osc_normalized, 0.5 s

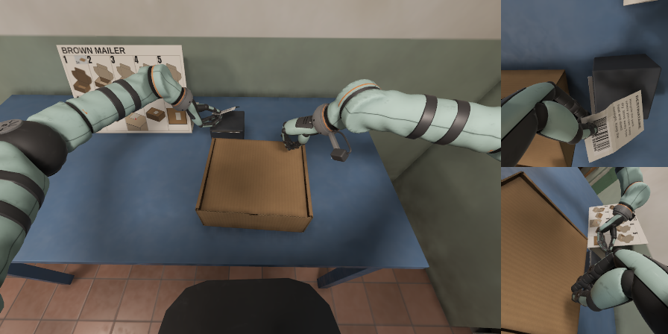R 476 -120 187, 17 -2 -99, 44 90 5, 0, tips 12 35 104, 18 42 105, 3 41 105. L 650 86 151, 50 -80 -31, 45 -7 89, 0, tips 12 -34 104, 16 -42 105, 3 -43 105. Base. Head -2 49. Camera 120 -3 592, 58 -2 -81, -3 -100 0

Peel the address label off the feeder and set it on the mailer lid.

[0.000, 0.000, 0.000, 0.000, 0.000, 0.000, 0.99, 0.000, 0.000, 0.000, 0.000, 0.000, 0.000, 0.000, 0.000, 0.000, 0.010, -0.002, 0.053, 0.000, 0.000, 0.000, 1.00, 0.000, 0.000, 0.000, 0.000, 0.000, 0.000, 0.000, 0.000, 0.000, 0.000, 0.000, 0.000, 0.000, 0.000]
